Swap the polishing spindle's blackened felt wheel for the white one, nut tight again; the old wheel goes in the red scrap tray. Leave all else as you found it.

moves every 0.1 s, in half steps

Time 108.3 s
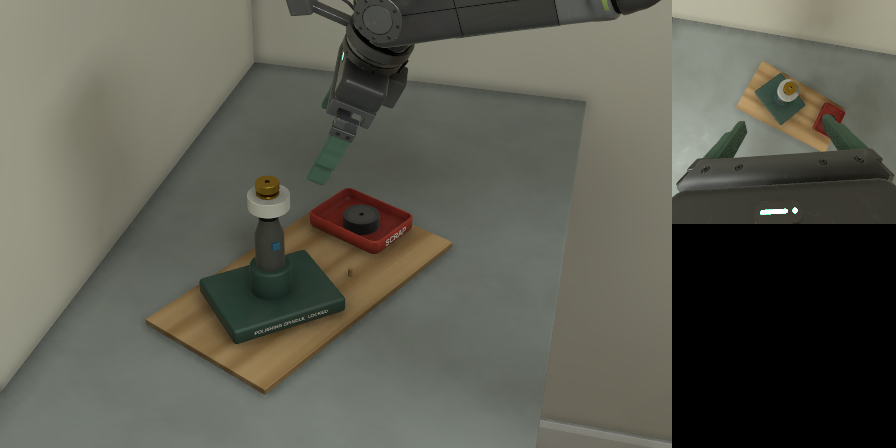C534 R497639504463590523513481597110e588549442

hold
hold
hold
hold
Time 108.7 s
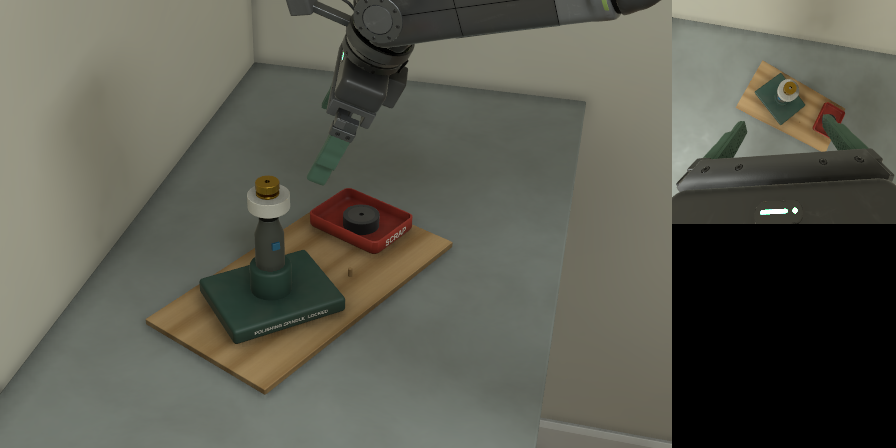C534 R497639504463590523513481597110e588549442

done
